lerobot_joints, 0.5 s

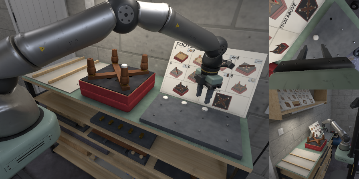R joints 42 63 -5 51 5 64 0, 554 -492 92, 4 -3 -100, -71 -70 0, 48. Torso joints 510. Base. Camera -91 -503 457, 75 42 -51, 50 -87 2
{"j1.pos": 41.8, "j2.pos": 62.7, "j3.pos": -4.6, "j4.pos": 50.6, "j5.pos": 4.5, "j6.pos": 64.0, "j7.pos": -0.2, "grip.pos": 44, "t1.pos": 510.5, "forward.pos": 0.0, "left.pos": 0.0, "turn_left.pos": 0.0}

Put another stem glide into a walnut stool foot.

{"j1.pos": 43.2, "j2.pos": 70.3, "j3.pos": -4.3, "j4.pos": 36.7, "j5.pos": 4.4, "j6.pos": 71.1, "j7.pos": -1.4, "grip.pos": 44, "t1.pos": 510.5, "forward.pos": 0.0, "left.pos": 0.0, "turn_left.pos": 0.0}
